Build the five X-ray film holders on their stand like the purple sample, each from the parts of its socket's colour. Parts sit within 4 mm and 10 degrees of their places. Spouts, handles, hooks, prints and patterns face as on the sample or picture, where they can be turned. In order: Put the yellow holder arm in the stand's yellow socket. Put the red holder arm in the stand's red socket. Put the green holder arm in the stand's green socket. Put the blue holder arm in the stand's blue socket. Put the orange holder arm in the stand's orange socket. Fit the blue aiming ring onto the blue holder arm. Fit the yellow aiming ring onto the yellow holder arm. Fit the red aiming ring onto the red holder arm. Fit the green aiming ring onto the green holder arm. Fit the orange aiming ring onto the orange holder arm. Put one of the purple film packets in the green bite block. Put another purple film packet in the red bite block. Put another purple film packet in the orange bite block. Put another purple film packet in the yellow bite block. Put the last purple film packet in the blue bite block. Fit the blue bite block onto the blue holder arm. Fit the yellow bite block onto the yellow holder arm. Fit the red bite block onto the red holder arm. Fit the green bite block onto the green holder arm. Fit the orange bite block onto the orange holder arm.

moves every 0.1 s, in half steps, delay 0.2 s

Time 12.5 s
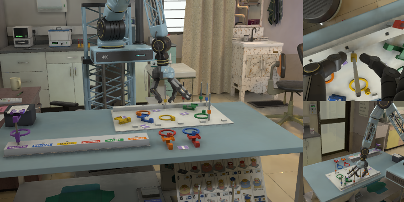C516 R518621675506600498598494479027t500474676i530622659m500524678r470622659e484441693

Rt500506498i500502498m500492497r500502498
R500498500t500501500i500503497m500499500r500503497
R498490500t500506498i500502498m500493498r500502498
R494482495500502500500t500514495i500499500m500480492r500499500
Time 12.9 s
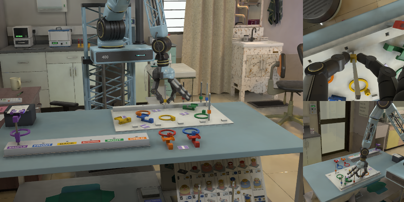C516 R518621675506600498598494479011t500481676i530621660m500515677r470621660e485441693

R486476484500510500500t500522490i500496503m500468483r500496503
R477474469500520500500t500522489i500493505m500467482r500493505
R461474448500532500500t500521490i500495504m500469483r500495504
R445474432502544500500t500520491i500497502m500469484r500497502
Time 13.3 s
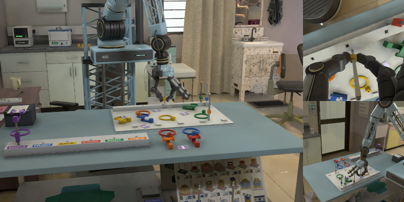C516 R516618674506600498597494476008t500483675i530617664m500514677r470617664e481439694

R436476419500550500500i500499501r500499501
R433478414500554500500
R433480414500556500500i500497502m500470484r500497502
R431482412500556500500i500498501r500498501
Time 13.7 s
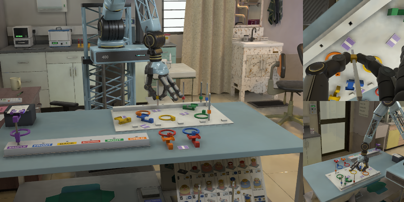C516 R506613661505600497586494449007t500483675i530610669m500514677r470610669e470437692

R429484412500556500500
R431486414500554502500i500499501r500499501
R431488412500554502500i500497502r500497502e476508483
R433488412498556502500e478510480
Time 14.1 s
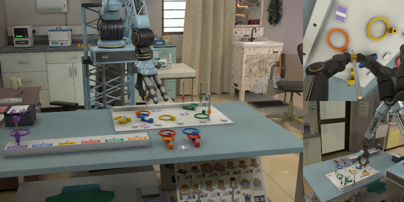C516 R492609643504600495559494419007t500483675i530607671m500514677r470607671e461436689

R431488412498556500500i500499500r500499500e482512480
R431488412498556500500e488514479
R433490412500556500500i500499500r500499500
R431490412500556502500i500496502r500496502
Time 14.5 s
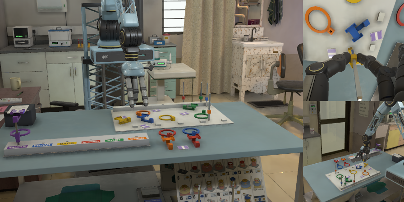C516 R477606625501600494522494403007t500483675i530604672m500514677r470604672e456439685

R431492414500554502500i500495503r500495503
R433494414498554502500i500495503r500495503
R431494412498556500500
R431494412498556500500
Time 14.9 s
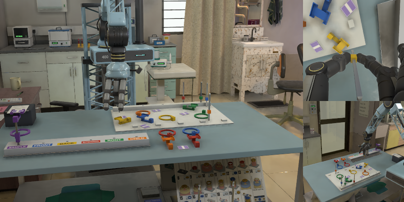C516 R463604606499600495481495402007t500483675i530602673m500514677r470602673e454443679

R431494412498556502500
R433496412500554502500
R433498412500554502500
R429500412498556500500
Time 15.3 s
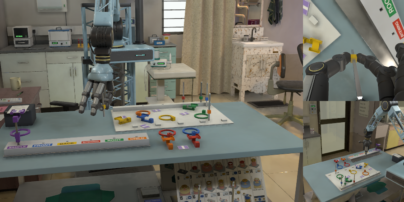C516 R448603588497600495444494418007t500483675i530599675m500514677r470599675e454451671

R431500414498556500500
R431502414498556502500
R435508416498552502500
R442512425498546502500
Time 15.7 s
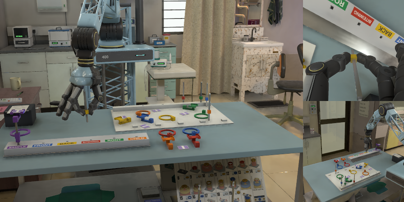C516 R434603570495600498416495447007t500483675i530599675m500514677r470599675e452463661

R456516445498534500500
R472516465498522500500
R486512484498512502500
R494504495
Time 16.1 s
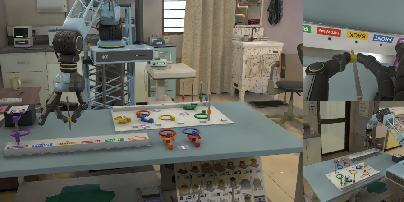C516 R421605554494600499402494479007t500483675i530599675m500514677r470599675e449479650

hold
hold
R500508500500504502500
R500518500500506502500
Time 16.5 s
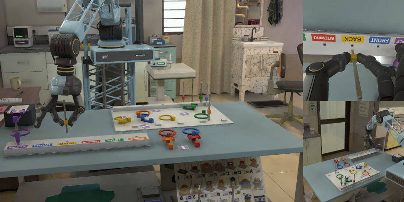C516 R420606552493600499402493483007t500483675i530599675m500514677r470599675e449480650

R500524500500506502500
R500522500
R500520500
R500522500
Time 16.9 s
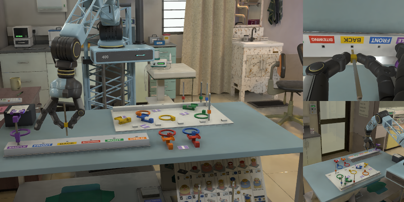C516 R420610552492600499401492486007t500483675i530599675m500514677r470599675e450482649

R500522500
R500520500
R500518500
R500520500
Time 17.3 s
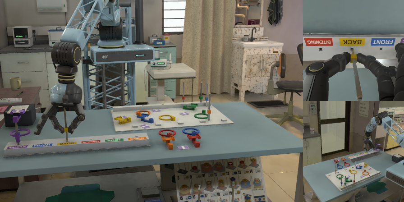C516 R420615552492600499401492486007t500483675i530599675m500514677r470599675e451485648

R500522500
R500520500
R500516500
R500512502
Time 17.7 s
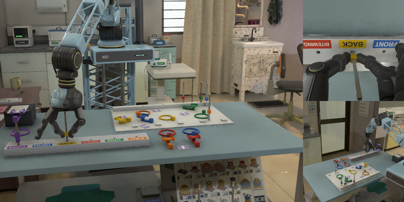C516 R420618552492600499401492486007t500483675i530599675m500514677r470599675e450487647

R500508502
hold
hold
R500504502t500510496m500484493
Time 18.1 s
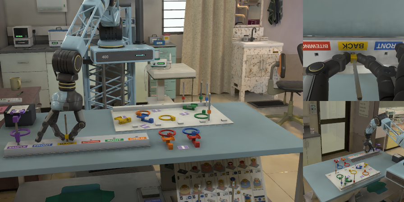C516 R420621552492600499401492486007t500483675i530599675m500514677r470599675e450488646

R500502502t500501500m500499500
Rt500499500m500501500
R500500502
R500492500t500499500
R500478500t500499500m500500499
R500460500t500495500i500502499m500504500r500502499
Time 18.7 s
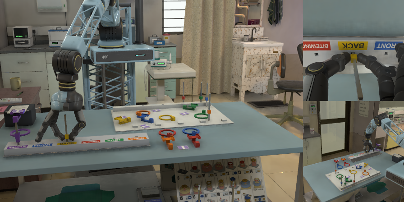C516 R420621552492600499401492486011t500482675i530599675m500517678r470599675e450488646

R500444500t500491500i500513492m500508500r500513492
R500420500i500515491m500508501r500515491
R502404502t500495500i500515490m500505500r500515490
R504410504500498500500i500512491m500502500r500512491
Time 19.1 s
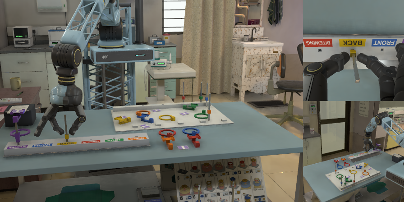C516 R420611552492600499401492486022t500476675i530605672m500521677r470605672e451482649

R511432511502496500500i500506495r500506495
R529456533502492500500i500507495r500507495
R550468556502488500500
R570476578500484500500i500505496r500505496
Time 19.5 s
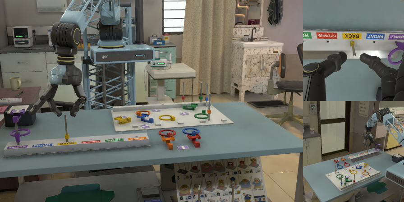C516 R422595554492600499402492484028t500473675i530616665m500525678r470616665e453471655

R579480587500480500500i500506495r500506495
R582486593502478500500
R584488596502478500500
R584490596502480500500
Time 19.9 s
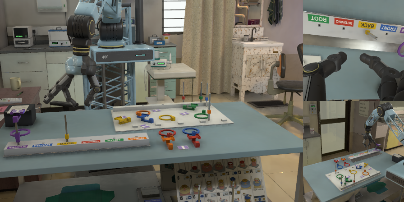C516 R436590570492600497404492472028t500473675i530623658m500525678r470623658e461456668

R584490594502480500500
R584492594502480498500
R584494594502478498500
R582496593502478500500e516458560
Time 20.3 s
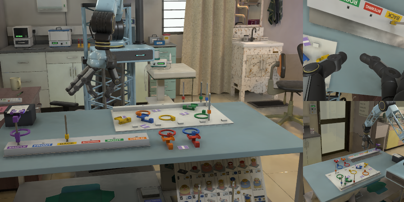C516 R451588587493600496409492460028t500473675i530624657m500525678r470624657e466446679

R584496594502478500500e516462560
R582496593502480498500e518464558
R582496595502480498500e520468558
R582498595502480500500
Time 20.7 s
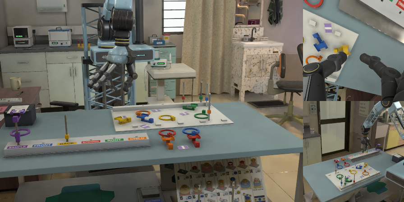C516 R469588607493600495416492446028t500473675i530624657m500525678r470624657e470437692

R582500593502478500500
R585500592502478498500
R584500594502480498500
R584500596500480498500
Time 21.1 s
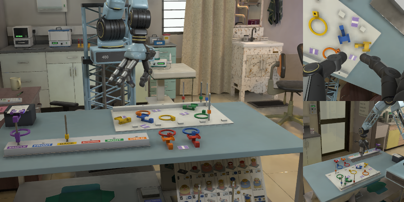C516 R486587627494600495425492434028t500473675i530624657m500525678r470624657e475431704

R584502596500478500500
R582504593502478500500
R582504593502480498500
R582504593502480498500
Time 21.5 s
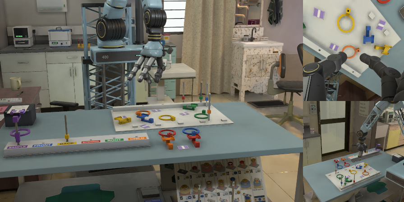C516 R504587646496600494436492423028t500473675i530624657m500525678r470624657e479427715

R582506595502478500500
R584508594502478500500
R582510593502480498500
R577514589500480498500
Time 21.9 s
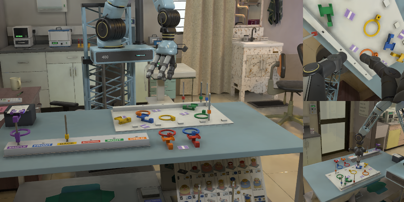C516 R521588666496600494449493414028t500473675i530624657m500525678r470624657e484425724

R568516580500482498500
R552520558502486498500
R532520536502492498500
R514514518
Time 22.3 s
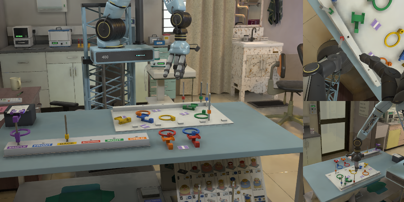C516 R538591684498600493462493408028t500473675i530624657m500525678r470624657e491426731

hold
R500500500500500500500
hold
hold
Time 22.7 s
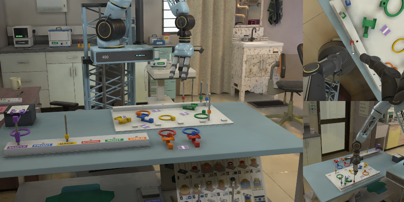C516 R542594690498600494465494406028t500473675i530624657m500525678r470624657e495428732

R500514500
R500532500500502500500
R500556500
R500572500502504500500
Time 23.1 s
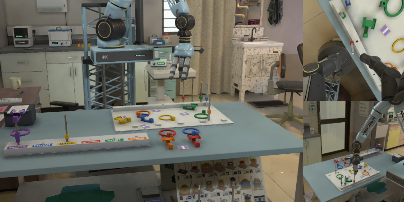C516 R542596689498600494465494406028t500473675i530624657m500525678r470624657e497429730

R498580500
R500576500
R500560500
R500544500498502498500
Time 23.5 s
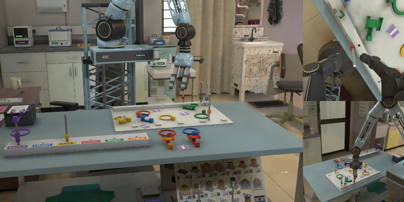C516 R542611689497600495463494407028t500473675i530624657m500525678r470624657e509438723

R500528500
R500520502
R500510502
hold
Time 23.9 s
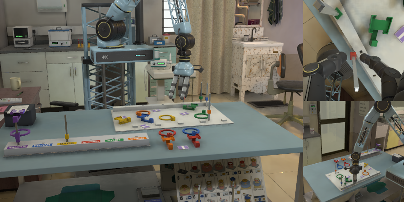C516 R542619689498600495462494408028t500473675i530624657m500525678r470624657e513442721

hold
hold
R498500498t500501500
R498502498t500504500m500496500
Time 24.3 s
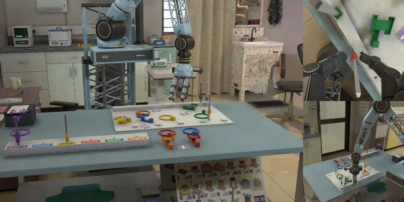C516 R542621689498600494462494408028t500473675i530624657m500525678r470624657e514443720

Rt500508500m500492500
Rt500510500m500489500
Rt500502499m500496499
R500498500t500510497i500497502m500486495r500497502
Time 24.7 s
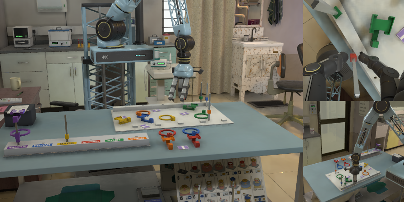C516 R542621689498600494462494408019t500477675i530624657m500520678r470624657e514443720

R500490500t500503499i500500499m500495498r500500499
R500480500t500511496i500498502m500484494r500498502
R496466498t500519492i500498502m500472487r500498502
R491456491500502500500t500522490i500495504m500468483r500495504
